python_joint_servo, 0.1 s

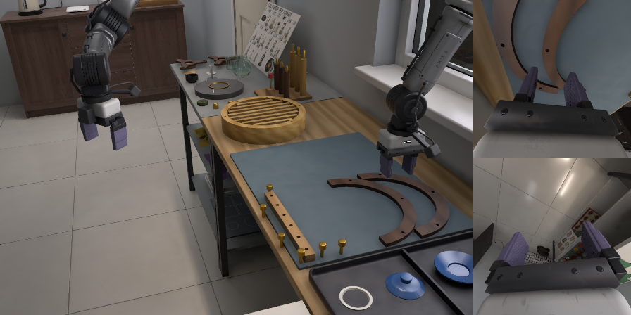R joints 45 14 -59 71 44 -89 45, 558 -85 198, 0 0 -100, 0 100 0, 94. L joints 31 81 -103 102 44 -26 -82, 174 517 95, 0 0 -100, 72 -69 0, 48. Torso joints 550. Base. Camera 1213 772 669, -72 -51 -46, -56 83 -4
right.servo_j([0.787, 0.247, -1.029, 1.244, 0.769, -1.556, 0.787])
right.gripper.move(0.094)
left.servo_j([0.546, 1.418, -1.805, 1.776, 0.768, -0.459, -1.438])
left.gripper.move(0.048)
torso.move(0.550)
base.move(0.000, 0.000, 0.000)

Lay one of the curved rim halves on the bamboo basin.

right.servo_j([0.786, 0.248, -1.029, 1.245, 0.769, -1.556, 0.787])
left.servo_j([0.562, 1.422, -1.808, 1.728, 0.874, -0.433, -1.490])
